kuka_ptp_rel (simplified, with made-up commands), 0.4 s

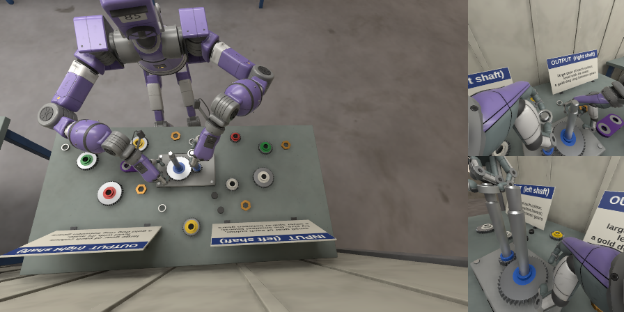R joints 106 41 -69 105 -113 57 -123, 577 -17 58, -12 47 -87, 97 25 0, 29, tips 16 17 107, 16 77 108, 6 43 74, -10 40 66. L joints 117 48 -57 100 88 -72 44, 576 100 198, -13 -47 -87, -96 28 0, 16, tips 17 -25 107, 17 -67 108, 6 -45 63, -10 -43 55. Torso joints 277. Base. Camera 874 152 944, -33 12 -93, 19 98 6

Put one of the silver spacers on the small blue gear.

R: PTP_REL {A1 0.17, A2 0.00, A3 0.07, A4 0.06, A5 0.09, A6 0.15, A7 0.04}
R: GRIP(28.2)
L: PTP_REL {A1 -1.86, A2 1.44, A3 -2.08, A4 1.62, A5 -0.91, A6 3.42, A7 -0.15}
L: GRIP(0.8)
SET_torso({t1 -1.3})
